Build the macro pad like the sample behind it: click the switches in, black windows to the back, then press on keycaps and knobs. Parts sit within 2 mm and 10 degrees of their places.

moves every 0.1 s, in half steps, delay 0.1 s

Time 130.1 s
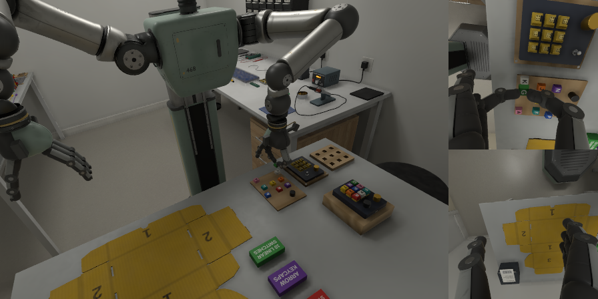C535 R395585357500600500589500546126t500425645i523574647m500574647r477574647e362495423 L536639425500600500548500412009t500515630i523416643m500488631r477418643e589537465

L582496539e544490569
L574498533500502500500i500503501r500502501
L556504525
L537508517
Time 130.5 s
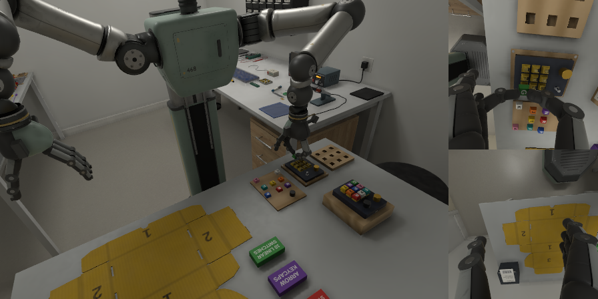C535 R395585357500600500589500546126t500425645i523574647m500574647r477574647e362495423 L555638433500600500547500412009t500515630i523420644m500488631r477422645e601536483

L519512510
L505514505
L500512502
hold
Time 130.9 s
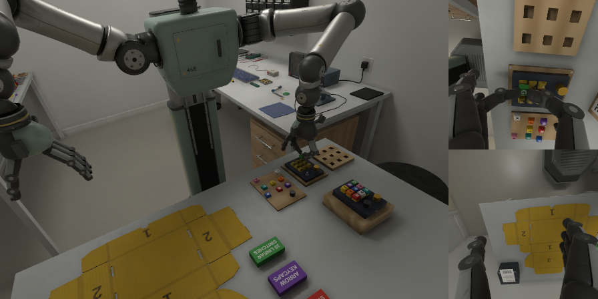C535 R395585357500600500589500546126t500425645i523574647m500574647r477574647e362495423 L558641434500600500547500412009t500515630i523421644m500488631r477423645e602537484

L500502502
hold
hold
hold
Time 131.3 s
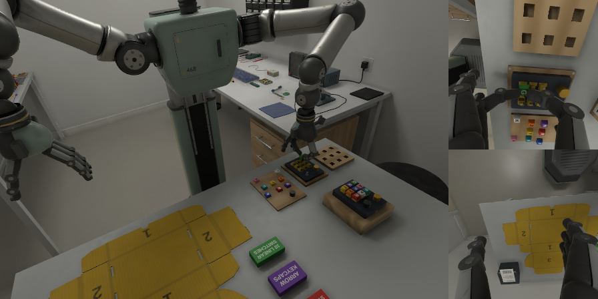C535 R395585357500600500589500546126t500425645i523574647m500574647r477574647e362495423 L559642434500600500547500412009t500515630i523421644m500488631r477423645e601538484

L499500502
L497502503
L499506502
L500506502
L500504502
hold
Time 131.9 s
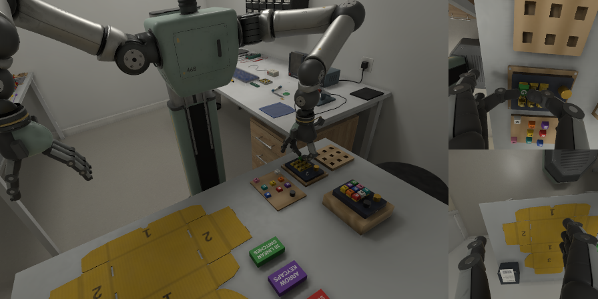C535 R395585357500600500589500546126t500425645i523574647m500574647r477574647e362495423 L558643435500600500547500412009t500515630i523421644m500488631r477423645e601538484

hold
hold
Lt500496498m500506498
Lt500500499m500501500
Lt500501500m500499500
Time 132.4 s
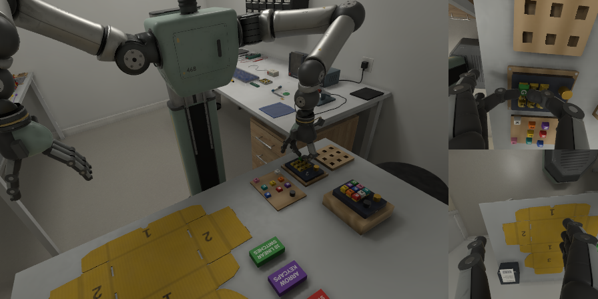C535 R395585357500600500589500546126t500425645i523574647m500574647r477574647e362495423 L558643434500600500547500412009t500515630i523421644m500488631r477423645e601538484

hold
Lt500502500m500498499
Li500490495m500498500r500490495
Li500486492r500486492
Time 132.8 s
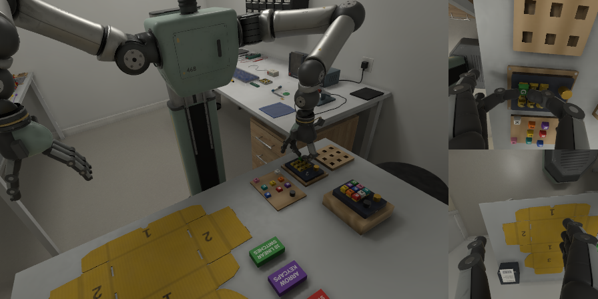C535 R395585357500600500589500546126t500425645i523574647m500574647r477574647e362495423 L558643434500600500547500412012t500516629i523421644m500487631r477422645e601538484

Li500486492r500483489
L501494504i500487491r500487491
L501484504i500490492r500489492
L494480500i500493494r500493494
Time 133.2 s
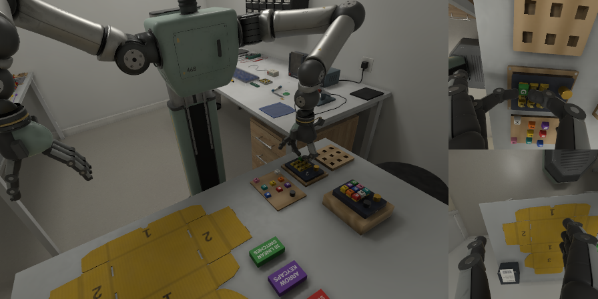C535 R395585357500600500589500546126t500425645i523574647m500574647r477574647e362495423 L558642435500600500547500412013t500516629i523403634m500486631r477404634e601538484

L482484492500498500500r500495496
L463490484
L442494475500498500500i500499499e472496447
L424496467500496500500i500499499e460498432
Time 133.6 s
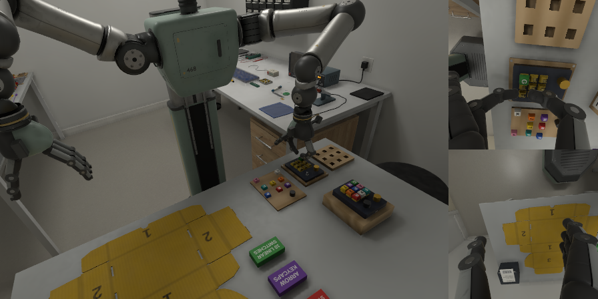C535 R395585357500600499589500546126t500425645i523574647m500574647r477574647e362495423 L554640433500600500548500412013t500516629i523398630m500486631r477397629e600537481

L412498460500496500500e447502420
L405502458500496500500e438510417
L403504456498496500500e433510420
L410510461498496500500
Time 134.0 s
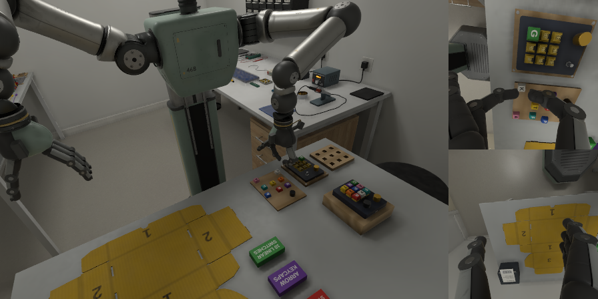C535 R395585357500600499589500546126t500425645i523574647m500574647r477574647e362495423 L536639424500600500550500413013t500516629i523398629m500486631r477397629e588537464

L419512465500496502500
L435516471500496502500
L456522482
L477520491498498500500
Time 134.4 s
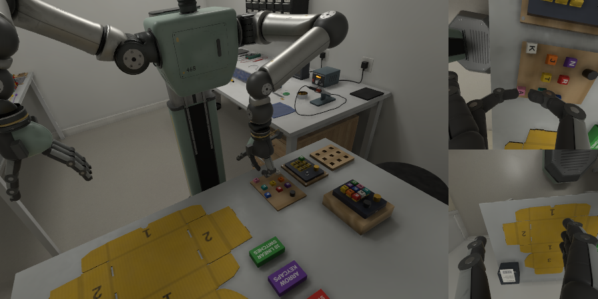C535 R394585357500600500589500546126t500425645i523574647m500574647r477574647e362495423 L517643415500600501553501415013t500516629i523398629m500486631r477397629e573542450

L491516498
L500508502
hold
hold
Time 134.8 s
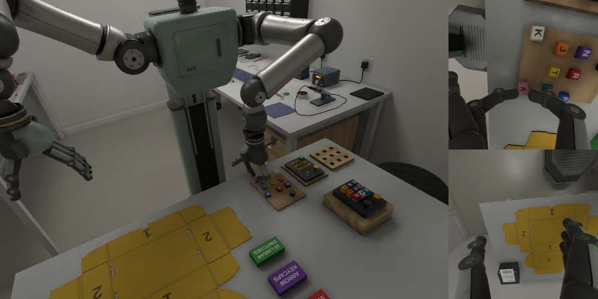C535 R395585357500600500589500546126t500425645i523574647m500574647r477574647e362495423 L515646415500600500553500416013t500516629i523398629m500486631r477397629e572544449

hold
L500508502500502500500
L500514502500504500500
L501510504
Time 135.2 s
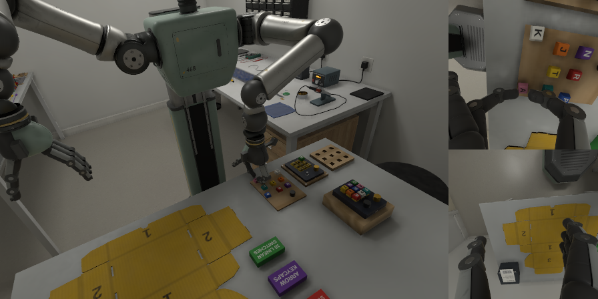C535 R394585357500600500589500546126t500425645i523574647m500574647r477574647e362495423 L515648415500600500553500415013t500516629i523398629m500486631r477397629e572544449

hold
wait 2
Lt500496500m500504500
Lt500495500m500505500
Lt500495500m500505500
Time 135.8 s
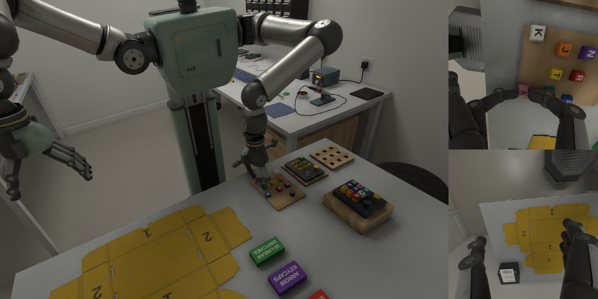C535 R395585357500600500589500546126t500425645i523574647m500574647r477574647e362495423 L515648415500600500552500415012t500516629i523398629m500486631r477397629e571545449

Lt500499499m500502499
Lt500497497i500503503m500506496r500502501
Lt500495496i500506505m500510494r500505504
L500496502t500494496i500506505m500511493r500506505
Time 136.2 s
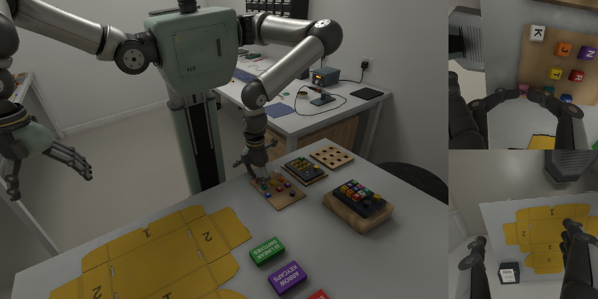C535 R395585357500600500589500546126t500425645i523574647m500574647r477574647e362495423 L515648415500600500552500415009t500515629i523399630m500488631r477399630e572545449

L500490502t500493496i500506505m500512493r500506505
L500484502i500506505r500506505
L500484502i500507505r500507505
L507482504i500507505r500507504
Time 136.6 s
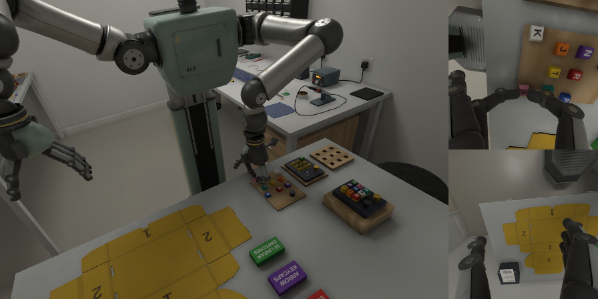C535 R395585357500600500589500546126t500425645i523574647m500574647r477574647e362495423 L515646415500600500552500415009t500515630i523406636m500488631r477406636e572543449

L519474510i500506504r500507504
L539470517500502500500i500506503r500507504
L562474526500504500500i500504502r500507504e545474538
L580480532i500503502m500511494r500507504
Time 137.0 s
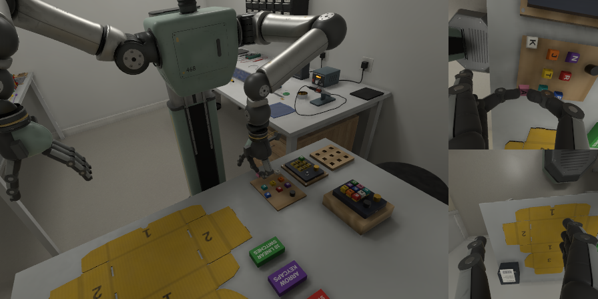C535 R394585357500600500589500546126t500425645i523574647m500574647r477574647e362495423 L521641417500600500551500414009t500515630i523415642m500488631r477415641e579539455

L593484535500504500500i500505502r500506503
L600488537i500504502
L603492540500504500500
L598496537i500503501e551488574
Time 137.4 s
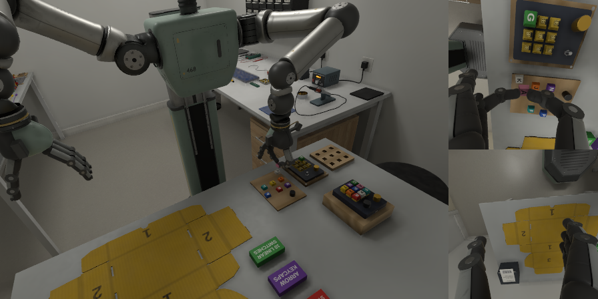C535 R395585357500600500589500546126t500425645i523574647m500574647r477574647e362495424 L541638424500600500549500413009t500515630i523419644m500488631r477421645e593536471

L586500532500502500500
L568504526500502498500
L550506518500502498500
L528510512
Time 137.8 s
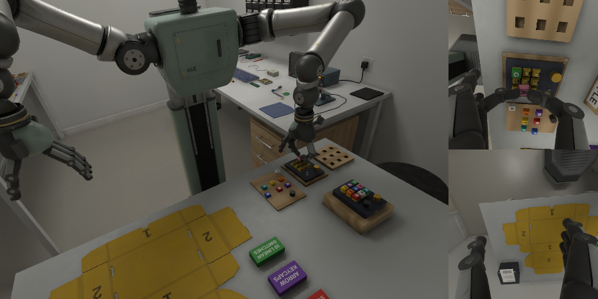C535 R395585357500600500589500546126t500425645i523574647m500574647r477574647e362495424 L557638429500600500547500412009t500515630i523422645m500488631r477421645e599535481

L512512505
L503512503
L499508502
L499504502
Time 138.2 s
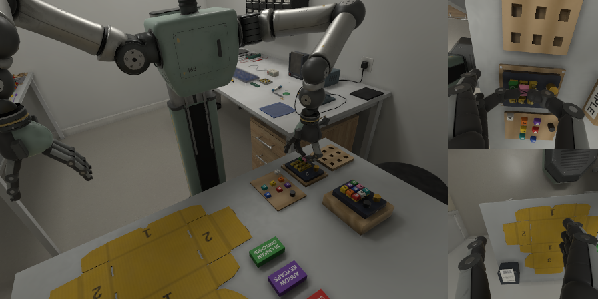C535 R395585357500600500589500546126t500425645i523574647m500574647r477574647e362495423 L561641431500600500547500412009t500515630i523422645m500488631r477421645e601537483

hold
hold
L500502502500502500500
L500504502500504500500
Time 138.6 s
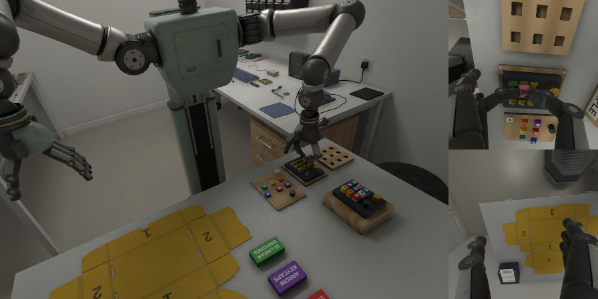C535 R395585357500600500589500546126t500425645i523574647m500574647r477574647e362495424 L560642430500600500547500412009t500515630i523422645m500488631r477421645e601537483

L500504502
L500504502
hold
hold
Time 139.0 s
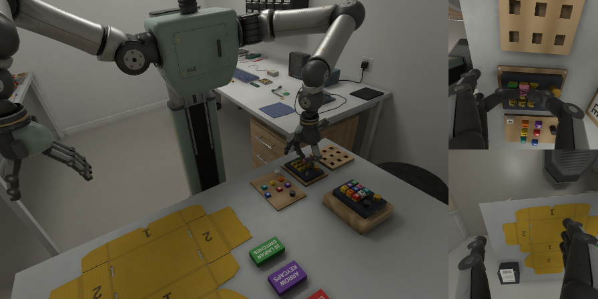C535 R395585357500600500589500546126t500425645i523574647m500574647r477574647e362495424 L560643430500600500546500411009t500515630i523422645m500488631r477421645e601538482

hold
Lt500494496m500508496r500501500
Lt500498499m500503499
Lt500501500m500499500r500499500
Lr500499500
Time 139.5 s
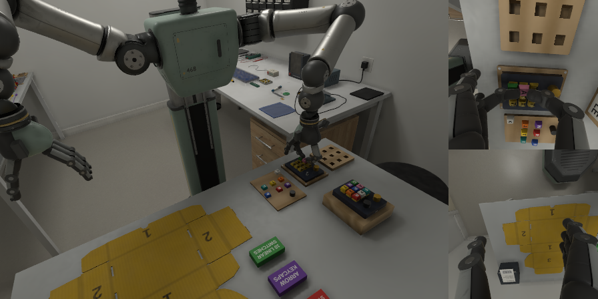C535 R395585357500600500589500546126t500425645i523574647m500574647r477574647e362495423 L560643430500600500546500411009t500515630i523422645m500488631r477422645e601538482

Lt500502500
Lm500498500
Lt500502500m500497501
L500492502
L498484500m500497501
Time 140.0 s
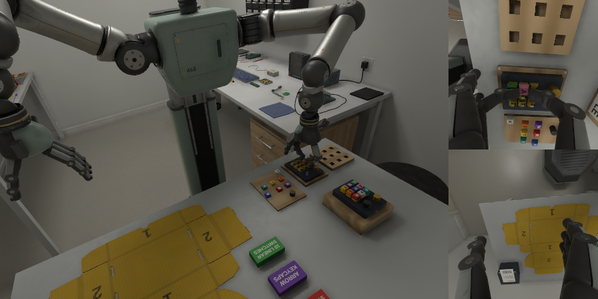C535 R395585357500600500589500546126t500425645i523574647m500574647r477574647e362495423 L560643430500600500546500411012t500517630i523422645m500487630r477421645e601538482

L489482490i500492496m500499500r500492496
L476486477t500499500i500484491r500486492
L459492459t500499499i500484490r500486492
L442496442i500485490r500487491
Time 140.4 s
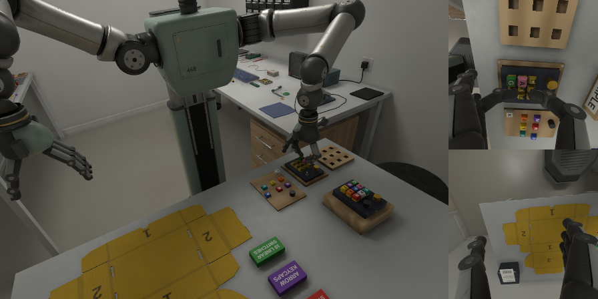C535 R395585357500600499589500546126t500425645i523574647m500574647r477574647e362495424 L558640428500600500546500411015t500517630i523415641m500485631r477414642e599536480

L431500431m500501500r500490492e445500419
L426502426i500493495r500496496e436504417
L429508429500498500500i500497497r500494495e436510425
L435514438e436516433
